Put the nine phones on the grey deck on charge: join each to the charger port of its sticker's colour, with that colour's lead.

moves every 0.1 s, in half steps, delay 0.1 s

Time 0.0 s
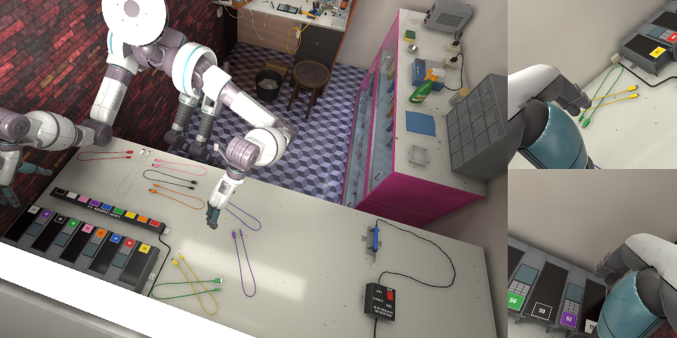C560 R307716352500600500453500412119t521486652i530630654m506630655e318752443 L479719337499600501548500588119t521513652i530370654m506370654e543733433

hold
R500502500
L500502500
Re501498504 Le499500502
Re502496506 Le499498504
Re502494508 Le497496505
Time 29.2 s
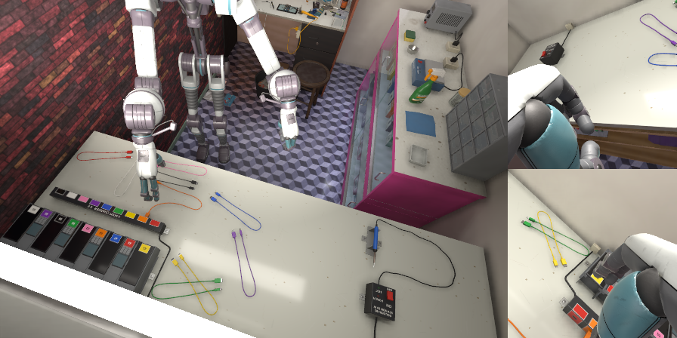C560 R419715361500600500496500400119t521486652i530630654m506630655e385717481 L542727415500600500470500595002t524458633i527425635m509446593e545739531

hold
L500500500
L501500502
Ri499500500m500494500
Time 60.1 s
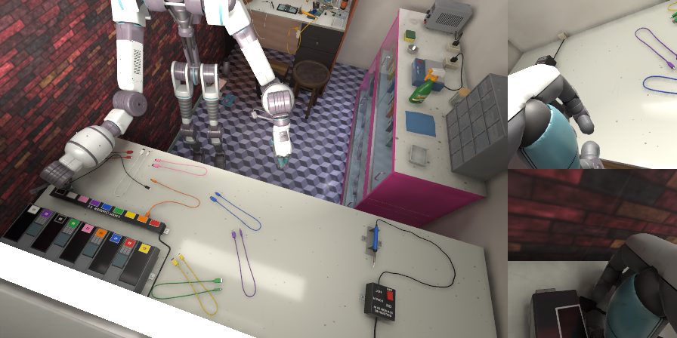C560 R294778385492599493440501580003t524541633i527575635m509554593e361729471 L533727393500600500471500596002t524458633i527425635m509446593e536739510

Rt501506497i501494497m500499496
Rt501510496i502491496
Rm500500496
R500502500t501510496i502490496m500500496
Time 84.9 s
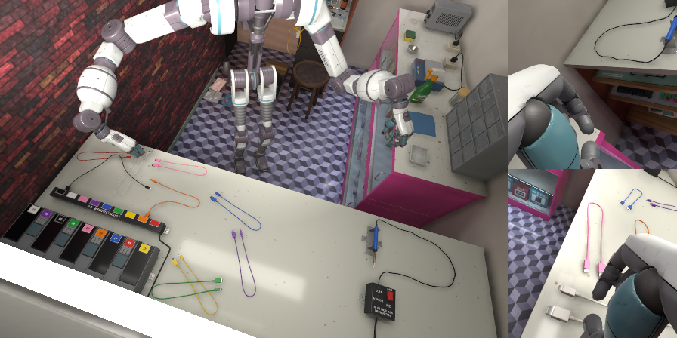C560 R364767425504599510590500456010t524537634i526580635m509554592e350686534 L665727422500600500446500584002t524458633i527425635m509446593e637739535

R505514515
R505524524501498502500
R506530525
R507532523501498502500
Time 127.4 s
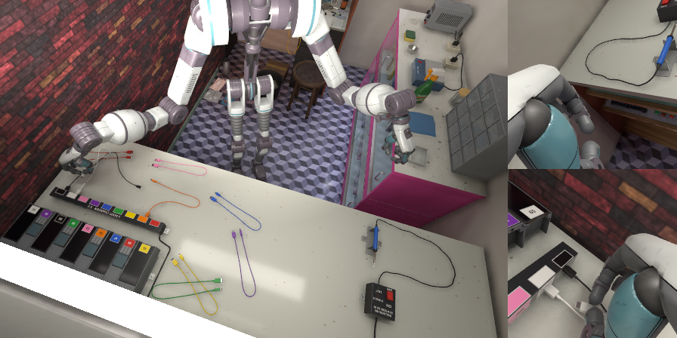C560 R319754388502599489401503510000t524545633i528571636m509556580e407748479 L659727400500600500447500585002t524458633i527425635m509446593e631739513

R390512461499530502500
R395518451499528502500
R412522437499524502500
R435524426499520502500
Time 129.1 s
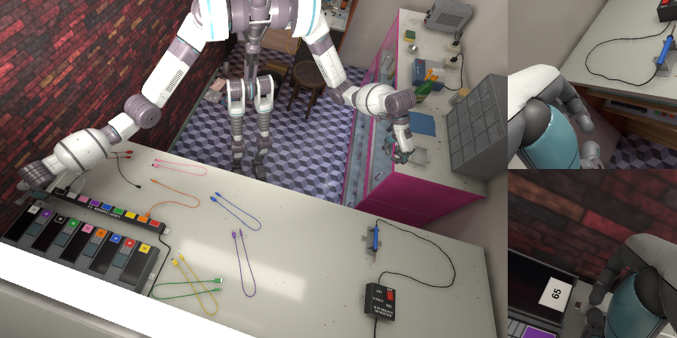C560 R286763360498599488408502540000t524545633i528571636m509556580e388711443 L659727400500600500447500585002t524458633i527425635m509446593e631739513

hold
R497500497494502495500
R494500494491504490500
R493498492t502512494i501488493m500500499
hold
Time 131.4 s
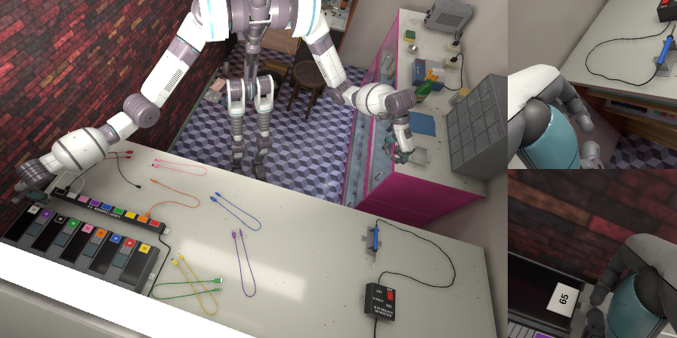C560 R284763357500598482408507538000t524545634i527571636m509555579e387710442 L659727400500600500447500585002t524458633i527425635m509446593e631739513

R499500490494500494500
R499502490t504519490
R500502494i504482489
hold
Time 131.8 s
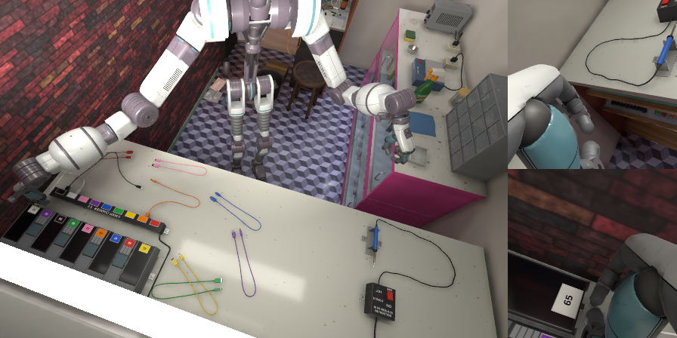C560 R284763355504598479408511537000t524545634i527571636m509555579e387708441 L659727400500600500447500585002t524458633i527425635m509446593e631739513

hold
hold
R498498494505500490500
R495498491511500480500
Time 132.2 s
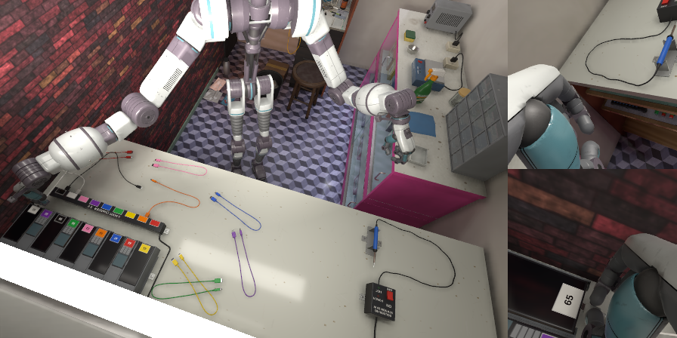C560 R284763355504598480408512538000t524545634i527571636m509555579e387708441 L659727400500600500447500585002t524458633i527425635m509446593e631739513

R494496494506500479500
R496500495502500485500
R500500494504500501500
R504496493510498514500
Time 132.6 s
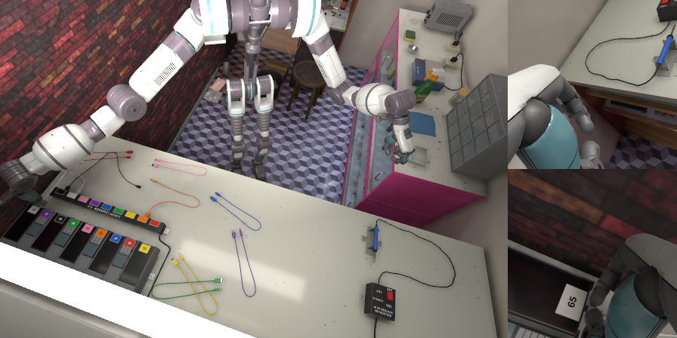C560 R284763354516597484410521538000t524544635i527570635m509555579e381692435 L659727400500600500447500585002t524458633i527425635m509446593e631739513

R503498495505494509500t504520487i503484491
R499500496495494497500
R501502498494504495500
R503502497499512498500
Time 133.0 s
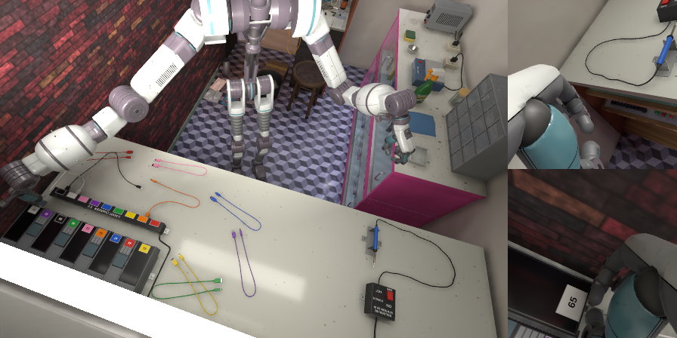C560 R284762354513598485409518537000t524544635i530570635m509555579e382693436 L659727400500600500447500585002t524458633i527425635m509446593e631739513

R503502495500506500500
R501502496498496501500
hold
hold
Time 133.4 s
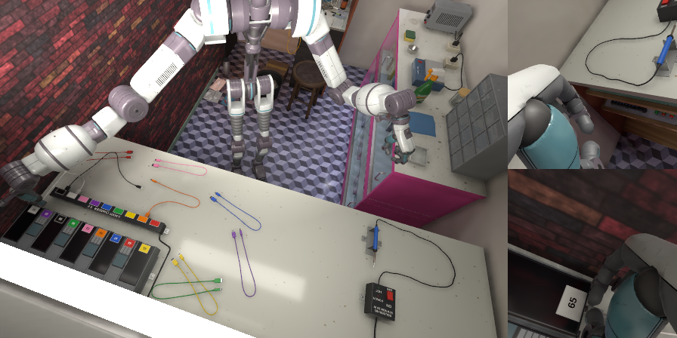C560 R284762354512598484410518539000t524544635i530570635m509555579e382693435 L659727400500600500447500585002t524458633i527425635m509446593e631739513

hold
hold
R506502505
R508502512t504518489i500486492
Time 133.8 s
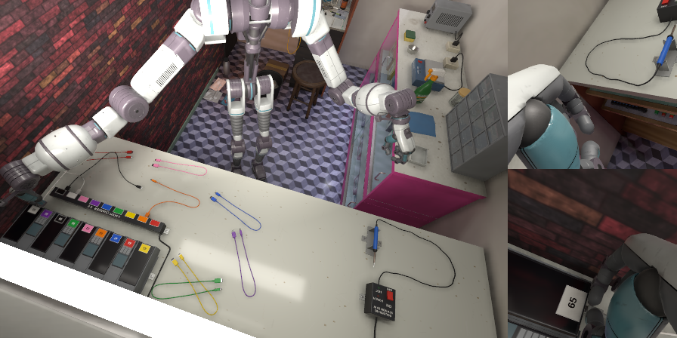C560 R284762354512598484410518539000t524545635i530570635m509555579e382694436 L659727400500600500447500585002t524458633i527425635m509446593e631739513

R506502513t504516490i500487493
Rt502516490i501487493
Ri502488494
Rt500515491
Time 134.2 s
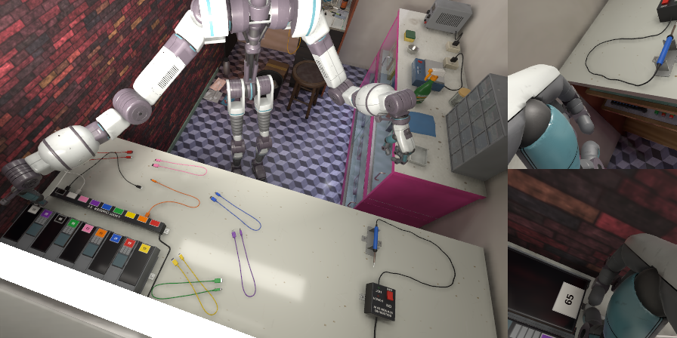C560 R285762355513598484409518539000t527544635i529570636m509555579e383698437 L659727400500600500447500585002t524458633i527425635m509446593e631739513

R501500502
Ri501488493
Rt501514492
hold
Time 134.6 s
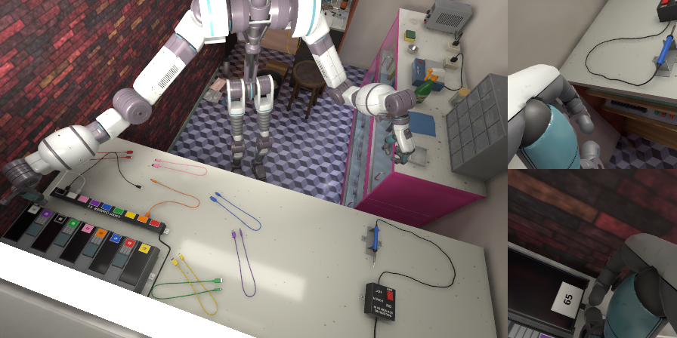C560 R285762356513598484410518539000t525545634i528571637m509555579e383698438 L659727400500600500447500585002t524458633i527425635m509446593e631739513

hold
R507494517
R514490538
R520492559
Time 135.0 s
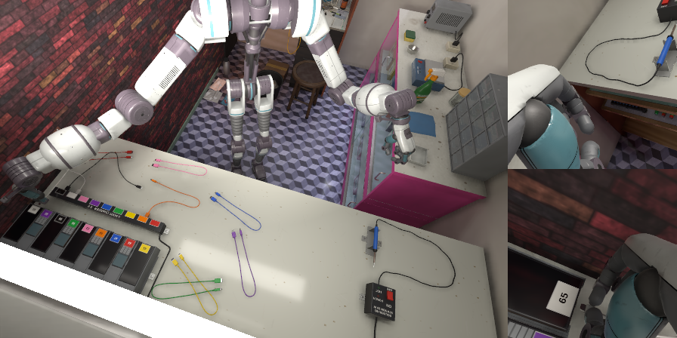C560 R286762358513598484409518539000t525545634i528571637m509555579e384701439 L659727400500600500447500585002t524458633i527425635m509446593e631739513

R524490572
R526494578
R526496580
R526498580
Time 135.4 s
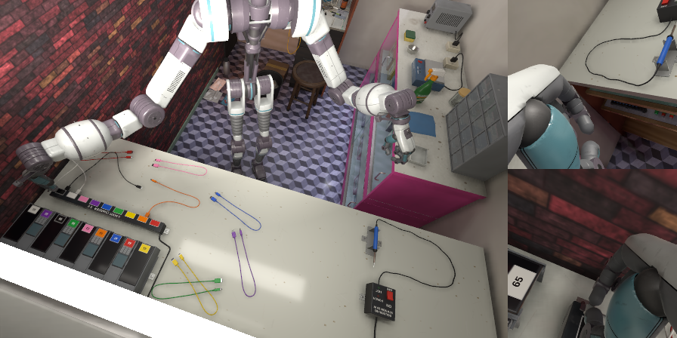C560 R291760376512598483410518539000t525545634i528571637m509555579e390723454 L659727400500600500447500585002t524458633i527425635m509446593e631739513

R526498578
R525498576
R523498568
R515500543
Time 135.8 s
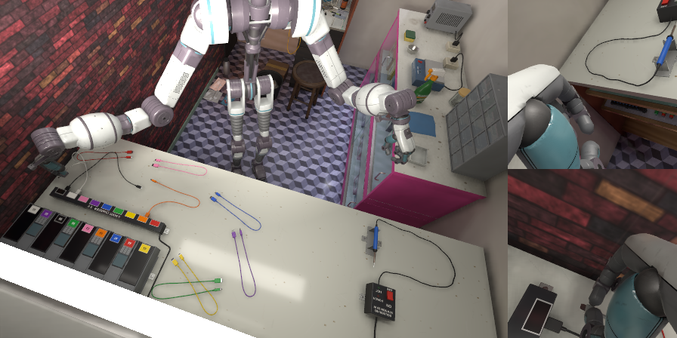C560 R296759390512598483410518539000t525545634i528571637m509555579e394733463 L659727400500600500447500585002t524458633i527425635m509446593e631739513

R505500515
hold
hold
R517502507
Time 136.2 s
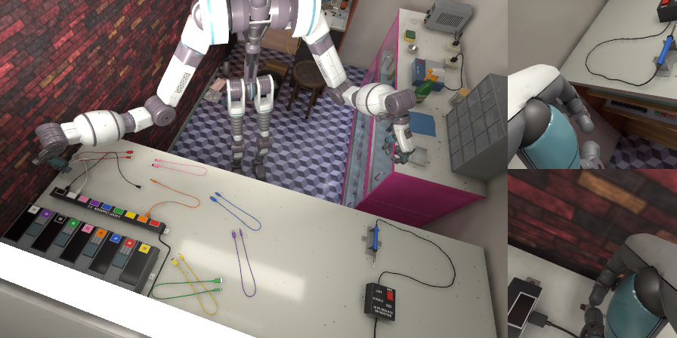C560 R297759394513598484410518539000t525545634i528571637m509555579e396736467 L659727400500600500447500585002t524458633i527425635m509446593e631739513

R537504518500498500500
R554506525499498502500t502513493e536540535
R561506529e541544540
R564508531499500502500e548544540
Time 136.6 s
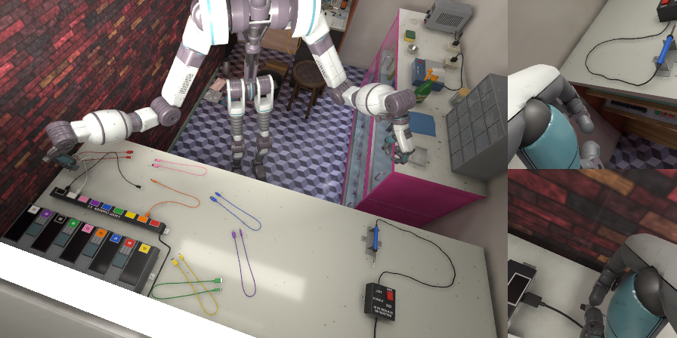C560 R305760398511598483409517538000t525545634i528571637m509555579e400741471 L659727400500600500447500585002t524458633i527425635m509446593e631739513

R561512529499500502500
R554528527499500502500
R544546520499500502500
R524554511
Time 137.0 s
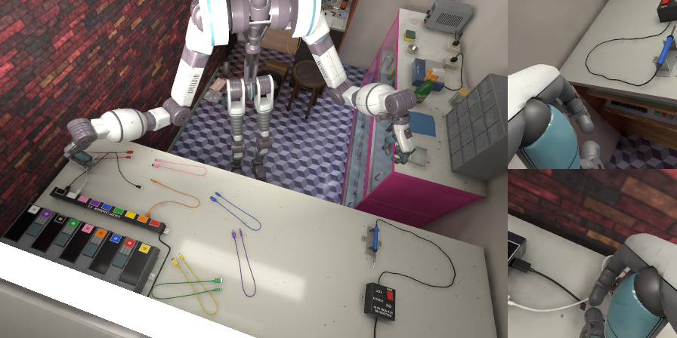C560 R318765404509598482409515538000t525545634i528571637m509555579e411750479 L659727400500600500447500585002t524458633i527425635m509446593e631739513

R509550503
R501542502498500501500
R498532501t501510495i501491495
R500514500t500503498i500497498
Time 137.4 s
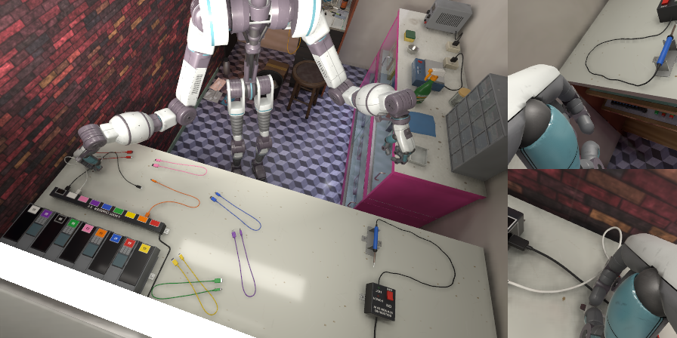C560 R320775405508598481409515538000t525545634i528571637m509555579e417753483 L659727400500600500447500585002t524458633i527425635m509446593e631739513

R500502500t500499500i500501500
hold
Rt500499500i500501500
Rt500497500i500503500m500499503
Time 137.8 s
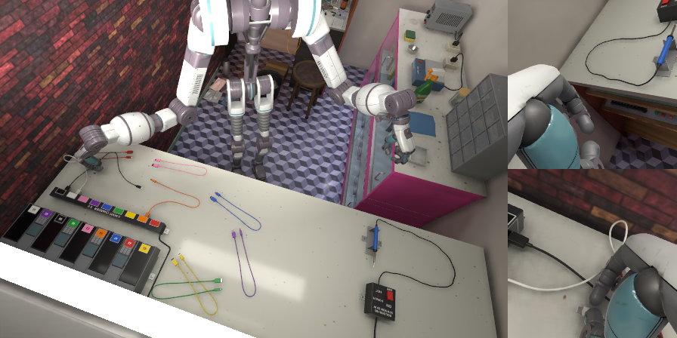C560 R320776405508598481409515538000t525544634i527571637m509555579e417754483 L659727400500600500447500585002t524458633i527425635m509446593e631739513

Rt499494500i499506499m500500507
Ri499506499m500500507
Rt499497499m500500508
Rm500500507
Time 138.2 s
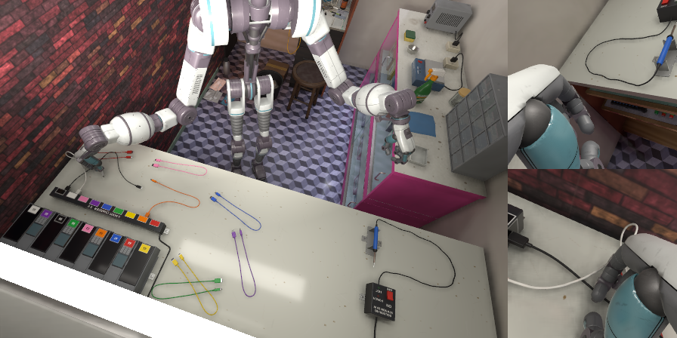C560 R320776405508598481409515538007t524539634i527577636m509555586e417754483 L659727400500600500447500585002t524458633i527425635m509446593e631739513

R500496500m500499505
R501482504502500501500m499500503
R504468511503500503500
R509466522507502510500i500499500m500500501e496504522
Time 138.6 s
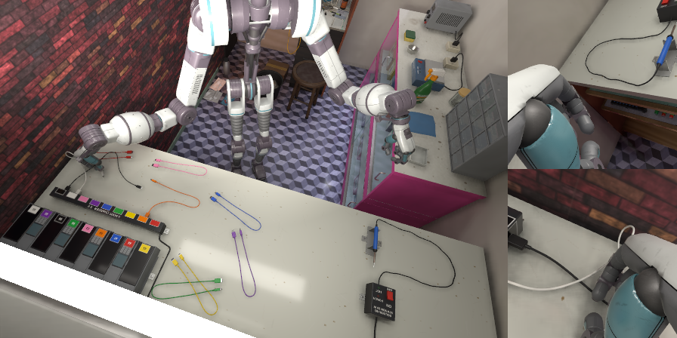C560 R320773405507598482408514538008t524538633i526578636m508554592e417754483 L659727400500600500447500585002t524458633i527425635m509446593e631739513

R516474533513502515500
R514482533512500513500
R510488526509500510500
R504496513
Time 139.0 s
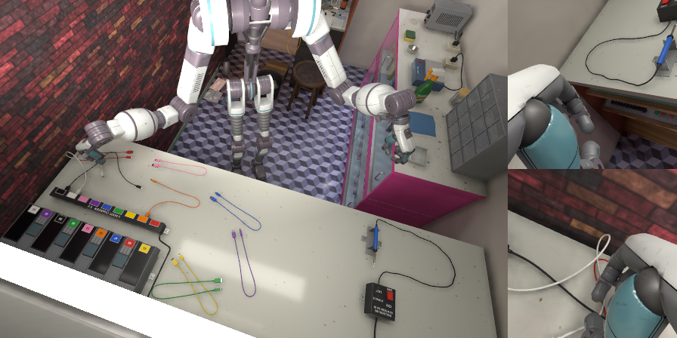C560 R322767413497599490408501539007t524538633i526577636m509554593e417755490 L659727400500600500447500585002t524458633i527425635m509446593e631739513

R501500504
hold
hold
hold
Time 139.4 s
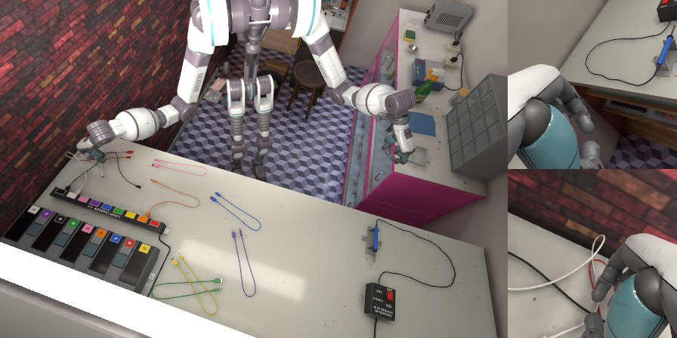C560 R322767413497599490408501539007t524538633i526577636m509554593e417756491 L659727400500600500447500585002t524458633i527425635m509446593e631739513

hold
hold
R500486500
R500472500
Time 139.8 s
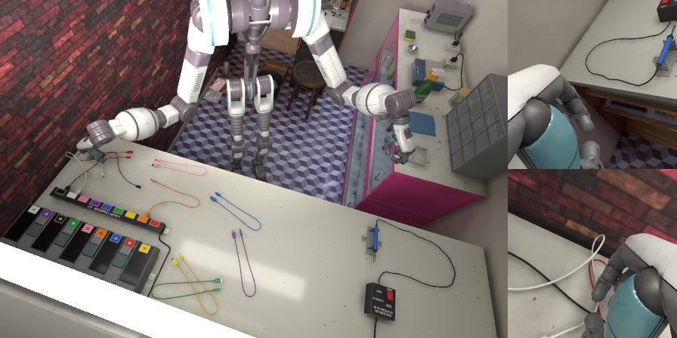C560 R322767414497599490408501539007t524538633i526577636m509554593e417755491 L659727400500600500447500585002t524458633i527425635m509446593e631739513

R500466500
R500472500
R500484500
hold
